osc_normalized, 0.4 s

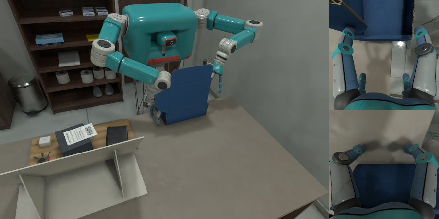R 505 -169 834, 0 3 -100, -71 70 2, 98, tips 0 -55 123, 55 0 123, 0 56 123, -55 0 123. L 460 104 940, 13 -42 -90, -73 -65 20, 126, tips 0 73 123, 72 0 123, 0 -73 123, -73 0 123. Base. Camera 1187 -490 1531, -68 33 -65, 39 92 6

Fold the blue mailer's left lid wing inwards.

[0.000, 0.000, 0.000, 0.000, 0.000, 0.000, -0.31, 0.000, 0.000, 0.000, 0.000, 0.000, 0.000, 0.000, -0.007, -0.004, 0.000, 0.000, 0.000, -0.032, -0.026, 0.022, 0.000, 0.000, 0.000, -1.00, 0.000, 0.000, 0.000, 0.000, 0.000, 0.000, 0.000, 0.000, 0.000, 0.000, 0.000, 0.000, 0.000, 0.000, 0.000]
